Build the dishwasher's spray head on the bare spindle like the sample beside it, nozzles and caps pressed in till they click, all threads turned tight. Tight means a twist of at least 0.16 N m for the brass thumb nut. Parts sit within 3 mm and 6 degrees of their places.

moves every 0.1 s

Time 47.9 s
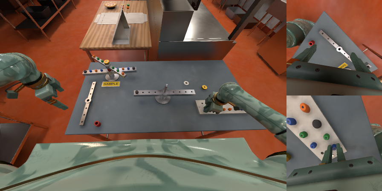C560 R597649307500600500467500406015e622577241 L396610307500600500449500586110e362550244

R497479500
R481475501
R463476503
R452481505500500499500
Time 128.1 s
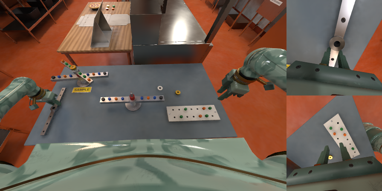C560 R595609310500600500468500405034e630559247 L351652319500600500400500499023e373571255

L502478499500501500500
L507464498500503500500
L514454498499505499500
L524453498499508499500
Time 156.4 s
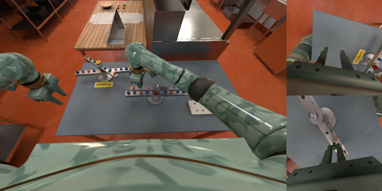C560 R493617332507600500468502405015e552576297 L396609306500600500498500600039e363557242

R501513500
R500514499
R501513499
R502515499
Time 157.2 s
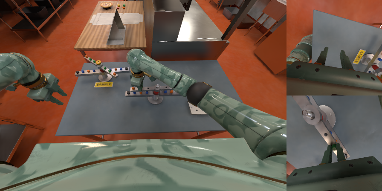C559 R493624333506600500468502405015e552579296 L396609306500600500498500600039e363558242

R502505499500500502500
R502500499500500504500
R502496499500500504500
R502494499500500503515
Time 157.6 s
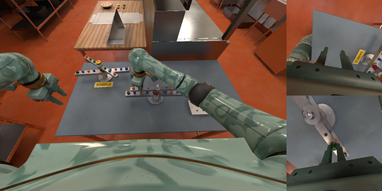C560 R493622332501600501468501405016e554580294 L396609306500600500498500600039e363557241

R502495499
hold
R500499500
hold
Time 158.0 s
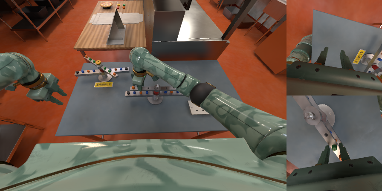C560 R494622332500600500468500405030e555580295 L396609306500600500498500600039e363557242

hold
hold
R500489500
R503479500e504492506
R518474498500501501500e519490507
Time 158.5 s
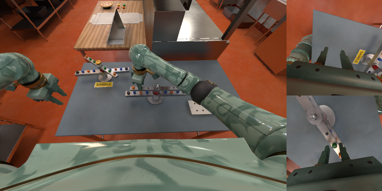C560 R494617332500600501468501405030e556578296 L396609306500600500498500600039e363557242

R535475495e537489506
R548484494e547492500
R555494494e550498493
R557501493e550502486
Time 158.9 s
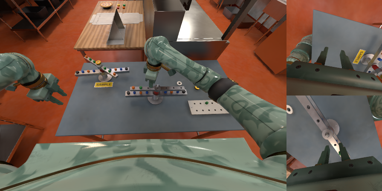C560 R512610330499600501467501405030e574575296 L396609306500600500498500600039e363558242

R557505493e547504481
R557507493499500499500e545504477
R556508493e541504474
R556509493e539504471
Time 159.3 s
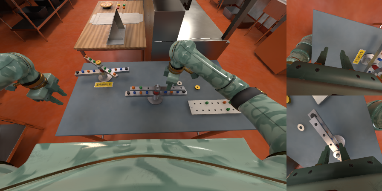C560 R536613327499600500468500405030e593577286 L396609306500600500498500600039e363557242

R556511493e536504468
R555512493e532504467
R555513493
R553514494
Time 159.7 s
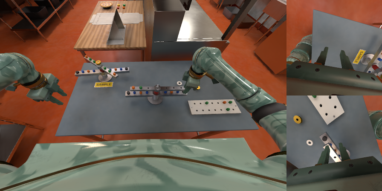C560 R560618324499600500468500405030e608579272 L396609306500600500498500600039e363558242

R553515494
R553517494500499499500e519501468
R552519494e514502470
R551521494e512501472
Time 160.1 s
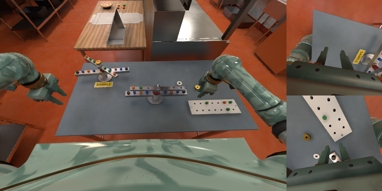C560 R582626322499600500468500405030e616579258 L396609306500600500498500600039e363557242

R550524494e509501475
R543528495
R535529496
R522526497
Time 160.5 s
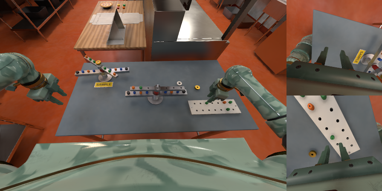C560 R601637320499600500468499405030e618580249 L396609306500600500498500600039e363558242

R510519499
R502509500
hold
hold
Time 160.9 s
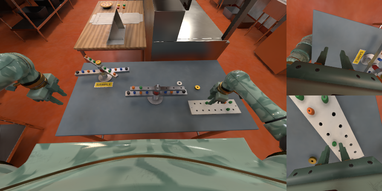C560 R604642319500600500468500405030e617582248 L396609306500600500498500600039e363558242

hold
hold
R500507500
R500513500
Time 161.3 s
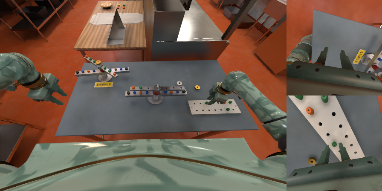C560 R604644319500600500468500405030e617582248 L396609306500600500498500600039e363558242

R499515499
R499514499
R499508500
hold
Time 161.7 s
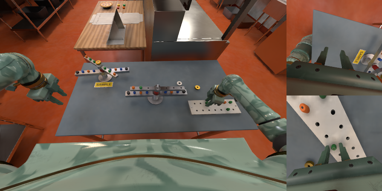C560 R603649319500600500468500405030e615585248 L396609306500600500498500600039e363558242

hold
R500500500500500500470
hold
hold
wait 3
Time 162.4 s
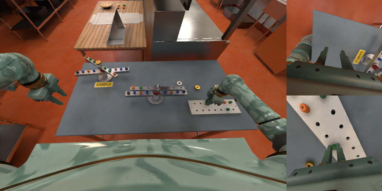C560 R603649319500600500468500405015e615585248 L396609306500600500498500600039e363558242

R500489500
R497477500
R483469499e506493502
R466467497500500499500
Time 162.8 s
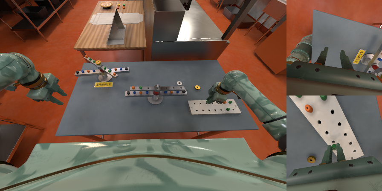C560 R600641319500600500468500405015e617582249 L396609306500600500498500600039e363557242

R456469498
R451472499
R449476500499500500500
R448477501e485502528
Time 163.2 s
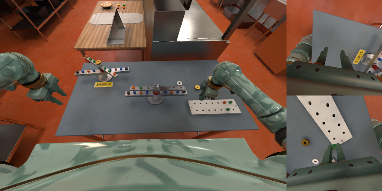C560 R580628319502600500468501405015e616581256 L396609306500600500498500600039e363557242

R447478502500500499500
R446479503
R447480504
R447481506
